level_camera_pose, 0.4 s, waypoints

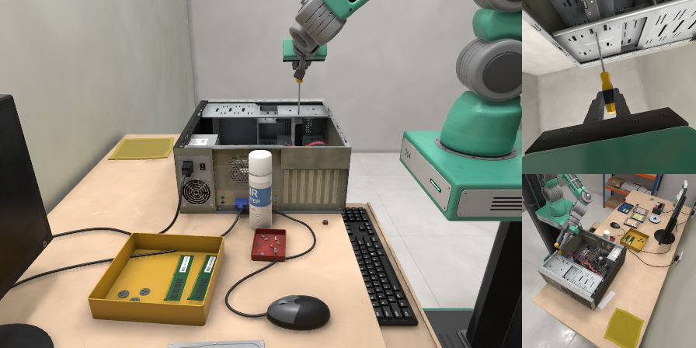R 114 191 1155, 1 45 89, -100 1 1, 21. Camera 497, 0 43 90, 100 1 0
R528548539501545589400501501021

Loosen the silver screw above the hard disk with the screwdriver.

R529548539495546589400501494000
